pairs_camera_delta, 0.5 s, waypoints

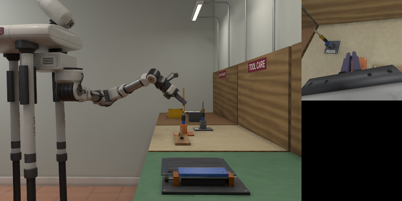R 183 8 1705, 76 63 18, 20 3 -98, 6. Camera 255, -1 -100 -4

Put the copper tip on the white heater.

position x=+0 y=+13 z=+0 grip=-5
